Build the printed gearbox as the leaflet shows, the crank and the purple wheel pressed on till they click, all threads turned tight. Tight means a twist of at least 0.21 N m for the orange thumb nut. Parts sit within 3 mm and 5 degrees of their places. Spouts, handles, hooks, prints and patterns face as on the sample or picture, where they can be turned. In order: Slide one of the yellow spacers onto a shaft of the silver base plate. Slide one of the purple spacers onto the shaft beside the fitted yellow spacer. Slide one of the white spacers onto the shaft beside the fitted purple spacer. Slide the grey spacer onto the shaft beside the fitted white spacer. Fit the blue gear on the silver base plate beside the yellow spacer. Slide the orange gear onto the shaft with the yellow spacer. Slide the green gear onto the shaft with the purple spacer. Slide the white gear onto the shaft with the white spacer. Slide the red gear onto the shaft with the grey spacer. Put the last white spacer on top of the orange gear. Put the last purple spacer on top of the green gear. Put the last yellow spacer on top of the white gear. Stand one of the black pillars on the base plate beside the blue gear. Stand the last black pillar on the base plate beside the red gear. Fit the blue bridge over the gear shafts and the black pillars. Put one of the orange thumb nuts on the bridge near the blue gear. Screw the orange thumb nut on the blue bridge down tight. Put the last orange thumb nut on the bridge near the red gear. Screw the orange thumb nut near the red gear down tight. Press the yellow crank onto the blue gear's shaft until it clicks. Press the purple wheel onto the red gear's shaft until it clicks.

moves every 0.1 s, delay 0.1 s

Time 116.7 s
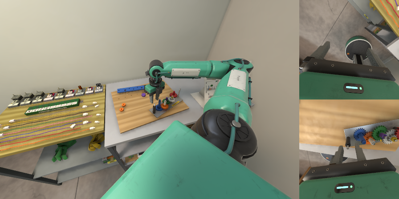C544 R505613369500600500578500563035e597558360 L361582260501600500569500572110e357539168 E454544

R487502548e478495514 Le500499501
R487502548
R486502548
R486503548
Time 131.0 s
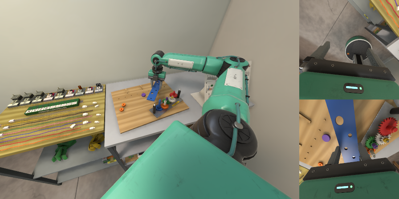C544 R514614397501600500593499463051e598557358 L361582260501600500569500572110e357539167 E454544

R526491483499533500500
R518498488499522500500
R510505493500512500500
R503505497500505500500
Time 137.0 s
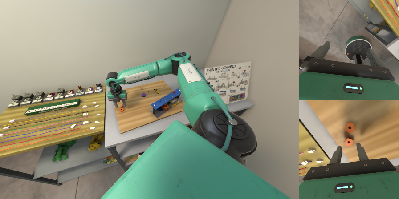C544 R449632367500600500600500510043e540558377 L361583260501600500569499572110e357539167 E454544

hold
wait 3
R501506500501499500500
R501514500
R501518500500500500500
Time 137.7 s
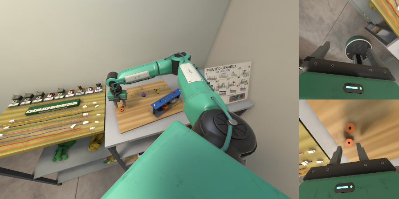C544 R449633368500600500599500510043e540558377 L361583260501600500569499572110e357539167 E454544

R500517500
R501515500
R501511500
R501506499
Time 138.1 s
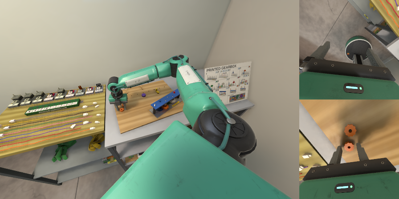C544 R449641368500600500599500510043e539562377 L361583260501600500569499572110e357539167 E454544

hold
hold
R501499500500500500460
R501499500500500500460
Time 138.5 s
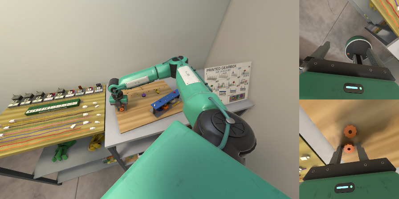C544 R449642368500600500599500510043e539563377 L361583260501600500569499572110e357539167 E454544

R501499500500500501460
R501499499500500501490
R501499499500500500490
R500499499500500500490
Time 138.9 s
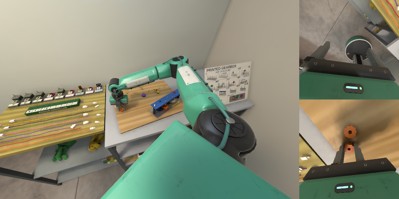C544 R450642368500600500599500510029e540563377 L361583260501600500569499572110e357539167 E454544

hold
hold
hold
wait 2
R502489500
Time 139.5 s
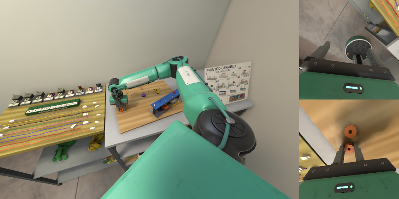C544 R449642368500600500599500510029e539563377 L361583260501600500569499572110e357539167 E454544

R506478499500497500500
R520473496500488500500
R535474494500478500500e533486498 Le500500502
R546475494501472500500
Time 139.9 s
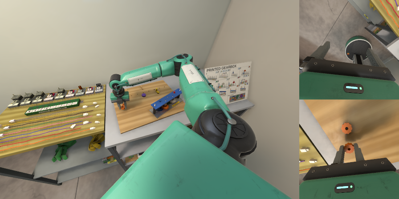C544 R457632367500600500596500527029e548558377 L361583260501600500569499572110e358539167 E454544

R549477493500469500500
R550478492500469500500
R550479492500469499500
R550478492500468499500
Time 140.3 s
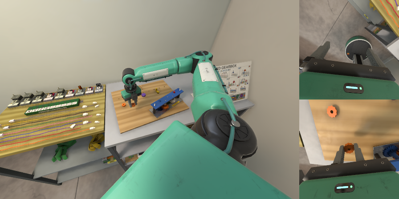C544 R477623364500600500575500566029e570555373 L361582260501600500569500572110e357539167 E454544

R549478492500468500500
R550478492500469500500
R550479492500469499500
R546481493500471499500
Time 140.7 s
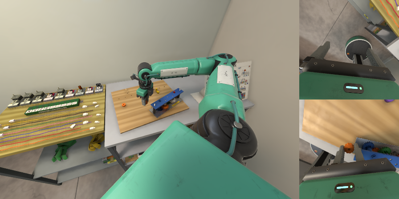C544 R496615361499600500543500590029e586555366 L361582260501600500569499572110e357539167 E454544

R540484494500475499500
R527494495500483500500
R514503497500491500500
R505505499500496499500
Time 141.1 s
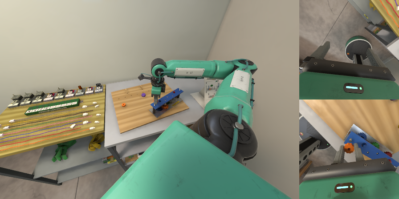C544 R509610359499600500512500599029e602558355 L361582260501600500569500572110e357539167 E454544

hold
R500500499
hold
hold
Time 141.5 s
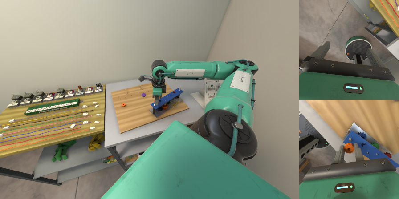C544 R510612359500600500510500599029e603558355 L361582260501600500569500572110e357539167 E454544

hold
R497501501
R494503504
R493504504
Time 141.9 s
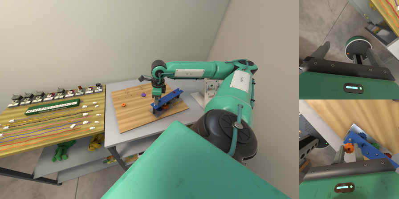C544 R509612360500600500510500599029e603558355 L361582260501600500569500572110e357539167 E454544

R495505503
R498506500
R500505499
R501505499
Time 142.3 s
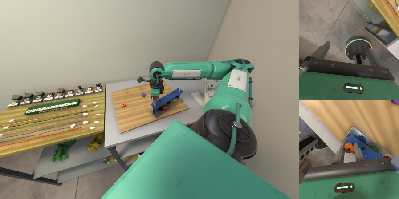C544 R508615361500600500510500599029e601558357 L361582260501600500569500572110e357539167 E454544

R501506499
R500507499
R500507499
R500505499
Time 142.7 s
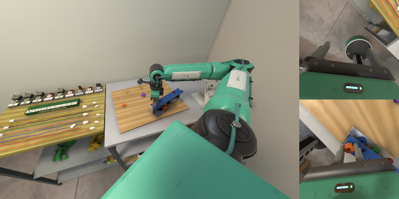C544 R508618361500600500510500599029e601558357 L361582260501600500569500572110e357539167 E454544

R501502499
hold
hold
R501499499500522500500
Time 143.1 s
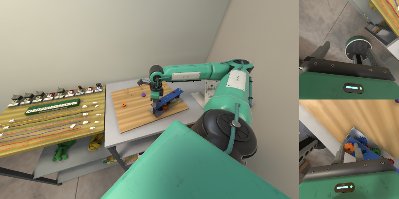C544 R508619361500600500510500599029e601558357 L361582260501600500569500572110e357539167 E454544

R501499500500545500500
R501499500500554500500
R501499500500555500500
R501499500500555499500
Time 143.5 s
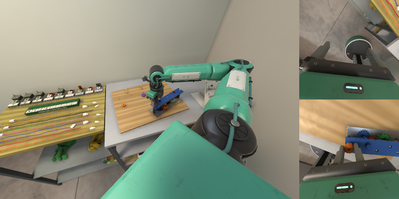C544 R508619361500600500573500568029e601559357 L361582260501600500569500572110e357539167 E454544

R501499500500555499500
R501499500500555500500e498496502 Le500501502
R501499500500555500500
R501499500500555499500
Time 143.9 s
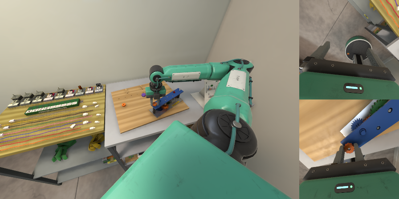C544 R508619361500600500600500495029e601558357 L361582260501600500569500572110e357539167 E454544

R501499500500555499500
R501499500500555499500
R502499500500554499500
R502499500500554499500
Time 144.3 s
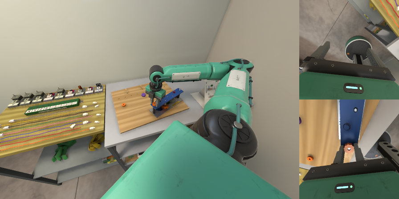C544 R508619361500600500566500425029e601558357 L361582260501600500569500572110e357539167 E454544

R502499499500551499500
R502499499500533499500
hold
R502499499499502499500
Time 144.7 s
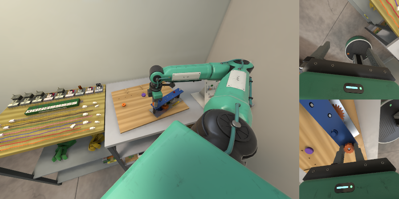C544 R508619361500600501523501403029e601558357 L361582260501600500569500572110e357539167 E454544

hold
R501499499500500500500
hold
hold
hold
R501499499500500500500
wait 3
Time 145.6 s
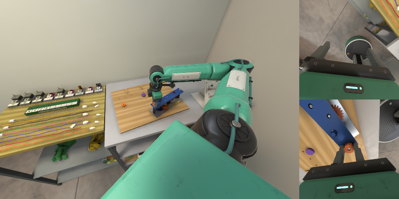C544 R508619361500600501522500402029e601558357 L361582260501600500569500572110e357539167 E454544

R501499499500500500510
hold
hold
hold
hold
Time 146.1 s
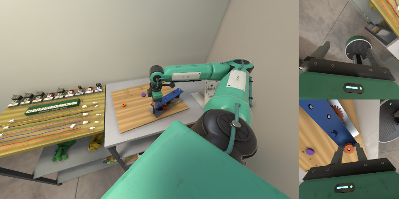C544 R508619361500600500522500402039e601558357 L361582260501600500569500572110e357539167 E454544

R500499499500485499500
R501499499500462499500
R501499500499448500500
R501499499499444500500
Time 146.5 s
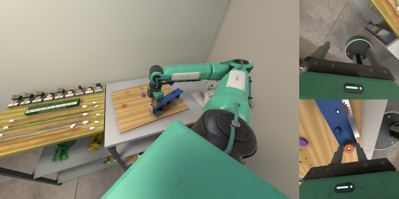C544 R508619361501600500563499422039e600559357 L361582260501600500569500572110e357539167 E454544

R501499499500443500500
R500499499501442500500
R500499499500443501500
R500499499500443501500
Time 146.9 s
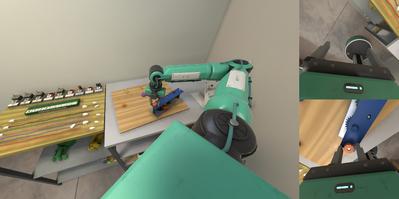C544 R508619361501600500599499484039e600559357 L361582260501600500569500572110e357539167 E454544

R501500499500443500500
R501500499500443500500
R500499499500443500500
R500499499500443501500
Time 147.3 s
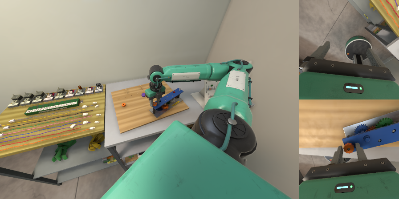C544 R508619361501600500578499563039e600559357 L361582260501600500569500572110e357539167 E454544

R501499499500443501500e499497501
R501499499500443500500
R500499499500443500500
R500499499500442500500
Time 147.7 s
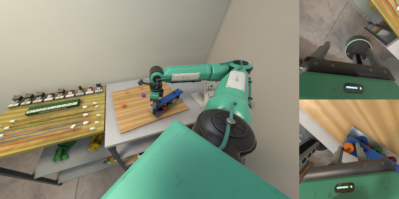C544 R508620361501600500495500600039e600560357 L361583260501600500569500572110e357539167 E454544

R501499499500443501500
R501499499500443501500
R501499499500443500500
R500499499500443500500
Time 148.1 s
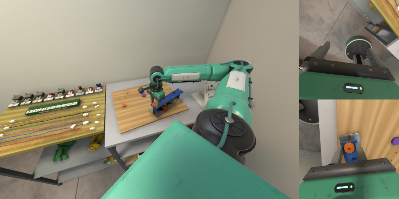C544 R508620361501600500430501571039e601560357 L361583260501600500569500572110e357539167 E454544

R500499499500443500500
R500499499500443500500
R501500499500443500500
R501499500500443500500
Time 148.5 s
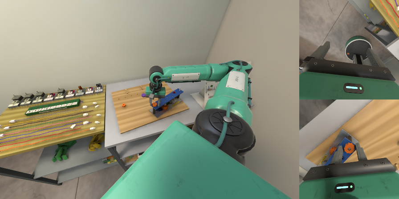C544 R508620361501600499400501496039e600560357 L361583260501600500569500572110e357539167 E454544

R501499499500443500500e498497501 Le501500501
R500499499500443500500
R500498499500439501500
R501499499500440500500
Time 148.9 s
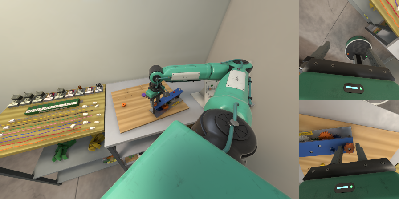C544 R508619361501600500445500417039e600559357 L361582260501600500569500572110e357538167 E454544

R501500499500457500500
R500499499500480500500
hold
R500499499500500500462
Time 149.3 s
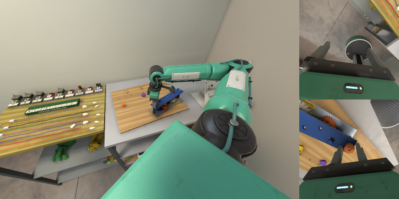C544 R508619361501600500480500402039e600559357 L361582260501600500569500572110e357538167 E454544

R501499499
hold
hold
hold
R501499499500514500500
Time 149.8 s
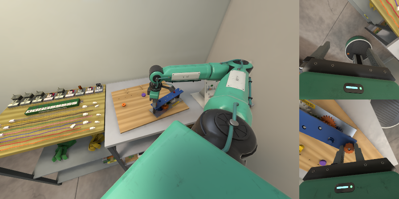C544 R508619361501600500480500402029e601559357 L361582260501600500569500572110e357538167 E454544

R501499499500537500500
R501499499500552500500
R501499500500557499500
R501499500500557499500
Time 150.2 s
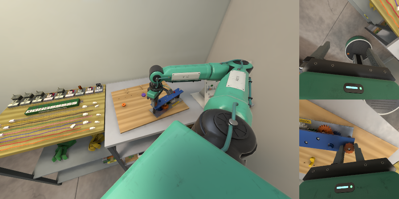C544 R508619361501600499440500420029e601559357 L361582260501600500569500572110e357538167 E454544

R501499500500557500500
R501499500501558499500
R501499500500558499500e498497501 Le500500502
R501499500500557500500
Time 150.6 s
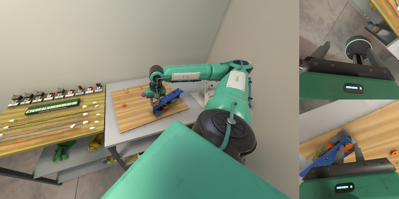C544 R508619361501600499400501491029e601559357 L361582260501600500569500572110e357538167 E454544

R501499500500557499500
R502499500500557499500
R502499500500558499500
R502499500500558499500
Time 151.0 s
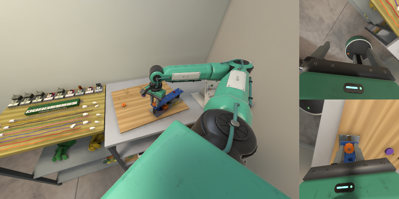C544 R508619361500600499426500568029e601559357 L361582260501600500569500572110e357538167 E454544

R502499500500557499500
R502499500500557499500
R502499499500557499500
R502499499499557499500
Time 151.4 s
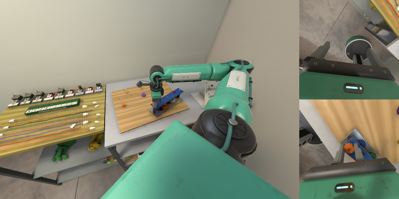C544 R508619361500600500502500600029e601559357 L361582260501600500569500572110e357538167 E454544

R502499499499557499500
R502499499499557499500e497497502 Le500500501
R502499499499557499500
R502499499500557500500
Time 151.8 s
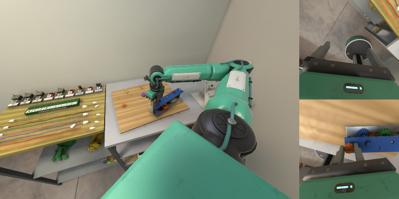C544 R508619361500600500575500566029e601559357 L361582260501600500569500572110e357538167 E454544

R502499499500557500500
R501499499500557500500
R501499499500557500500
R501499499500558500500
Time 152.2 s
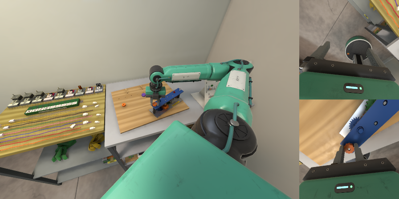C544 R508619361501600500599499489029e601559357 L361582260501600500569500572110e357538167 E454544

R501499499500558500500
R501499499500557500500
R501499499500556500500
R501499499500543500500
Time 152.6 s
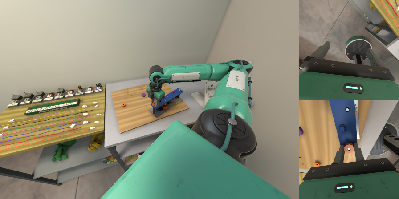C544 R508619361501600500558500418029e601559357 L361582260501600500569500572110e357538167 E454544

R501499499500521500500
hold
hold
R501499499500499500510
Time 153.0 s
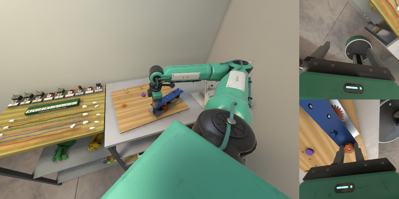C544 R508619361501600500522500403029e601559357 L361582260501600500569500572110e357538167 E454544

hold
R501499499500500500500
hold
hold
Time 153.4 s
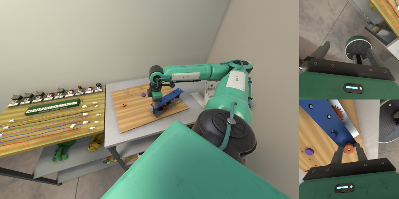C544 R508619361501600500523500403039e600559357 L361582260501600500569500572110e357538167 E454544

R500499499500485500500
R500499499500463500500
R500499499500448500500
R501499499500444500500
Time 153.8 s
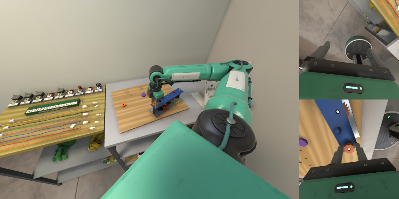C544 R508619361501600500563499422039e600559357 L361582260501600500569500572110e357538167 E454544

R501499499500443500500
R501499499500443500500
R500500499500443500500
R500499499500443500500
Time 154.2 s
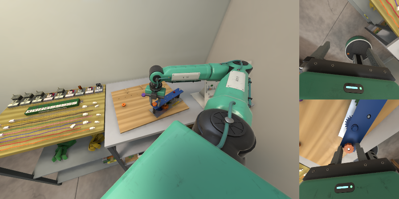C544 R508619361501600500600499494039e600560357 L361582260501600500569500572110e357538167 E454544

R500499499500443501500
R501499499500443501500
R501499499500443500500
R500499499500442500500
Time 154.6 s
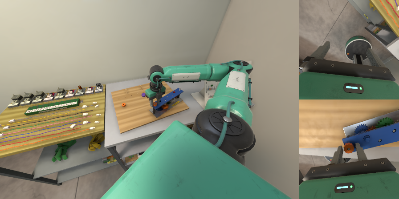C544 R508619361501600500571500570039e601560357 L361582260501600500569500572110e357538167 E454544

R500500499500443500500
R501499499500443500500e499497501
R501499499500443500500
R500499499500443501500
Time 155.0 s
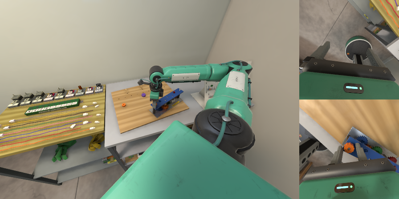C544 R508620361501600500495500600039e601560357 L361583260501600500569500572110e357538167 E454544

R500500499500443501500
R501499499500443500500
R501499499500442500500
R500499499500443500500
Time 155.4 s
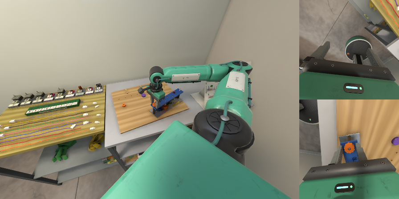C544 R508620361501600500430501571039e601560357 L361583260501600500569500572110e357538167 E454544

R500499499500443500500
R500499499500443500500
R501499500500443500500
R501499500500443500500
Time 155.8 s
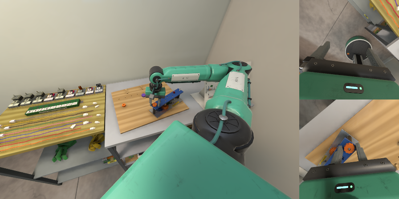C544 R508620361501600500400501495039e600561357 L361583260501600500569500572110e357538167 E454544

R501499499500443500500
R500499499500443500500
R500499499500443500500e498497502 Le501500502
R501499499500443500500
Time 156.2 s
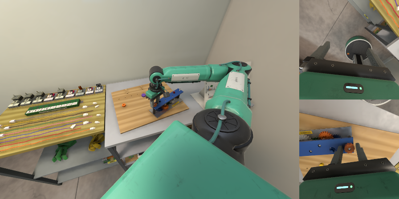C544 R508620361501600500441500419039e600560357 L361583260501600500569500572110e357538167 E454544

R501498499500453500500
R501499499500477500500
hold
R500499499500500500461
